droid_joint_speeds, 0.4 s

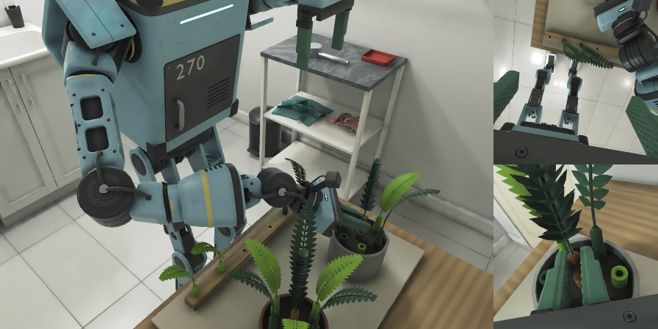R joints 60 33 -68 93 29 -31 33, 593 -59 138, 70 55 -45, 62 -79 0, 12. L joints 115 1 -68 72 98 -115 75, 431 -28 455, 0 0 -100, 0 -100 0, 110. Torso joints 508. Base. Camera 770 -639 730, -51 60 -62, 76 65 0

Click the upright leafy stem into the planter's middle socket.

[-0.07, -0.04, -0.01, -0.12, -0.05, 0.11, -0.02, 0.94, 0.00, 0.00, 0.00, -0.02, -0.01, 0.00, -0.02, 0.00, -0.001, 0.000, 0.000, 0.000]
